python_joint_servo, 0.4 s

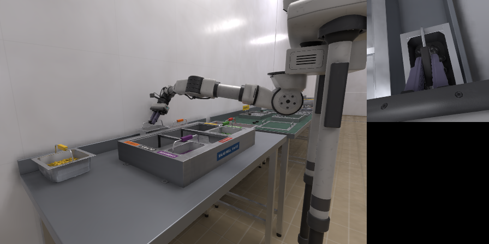R joints -15 101 105 57 108 105 -117, 914 2 128, 11 65 -75, 99 -16 0, 14. Torso joints 630. Base. Camera 201 824 312, 51 -84 -17, -86 -52 -2
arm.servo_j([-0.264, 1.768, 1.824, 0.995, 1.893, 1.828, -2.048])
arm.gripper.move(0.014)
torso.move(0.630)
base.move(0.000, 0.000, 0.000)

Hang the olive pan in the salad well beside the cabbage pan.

arm.servo_j([-0.369, 1.888, 1.759, 1.133, 1.834, 1.907, -2.038])
arm.gripper.move(0.000)
